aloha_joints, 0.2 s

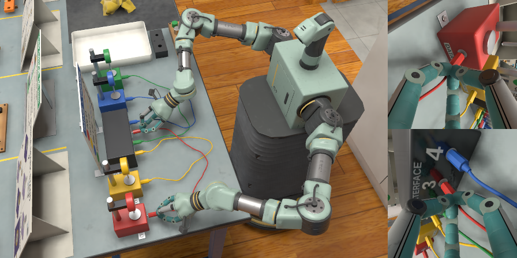R joints 105 21 -113 104 -157 69 93, 654 -28 58, 78 18 -59, -62 21 -75, 0, tips 0 -3 144, 7 4 145, -8 4 145. L joints 108 61 -117 102 -130 37 58, 654 335 57, 78 -20 -60, 63 20 75, 0, tips 0 4 144, 7 -4 145, -8 -3 145. Torso joints 201. Base. Camera 650 810 1216, -13 -55 -82, -97 24 0
[1.892, 1.064, -2.046, 1.774, -2.274, 0.654, 1.013, 0.00, 0.000, 0.004, 0.144, 0.007, -0.004, 0.145, -0.008, -0.003, 0.145, 1.836, 0.371, -1.966, 1.807, -2.743, 1.202, 1.631, 0.00, 0.000, -0.003, 0.144, 0.007, 0.004, 0.145, -0.008, 0.004, 0.145, 0.201, 0.000, 0.000, 0.000]

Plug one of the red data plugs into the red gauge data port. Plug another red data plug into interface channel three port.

[1.878, 1.032, -2.042, 1.718, -2.236, 0.631, 0.988, 0.25, 0.000, -0.020, 0.126, -0.025, 0.015, 0.114, 0.024, 0.014, 0.115, 1.820, 0.362, -1.960, 1.751, -2.729, 1.170, 1.610, 0.25, 0.000, 0.021, 0.126, -0.026, -0.015, 0.114, 0.024, -0.015, 0.115, 0.201, 0.000, 0.000, 0.000]
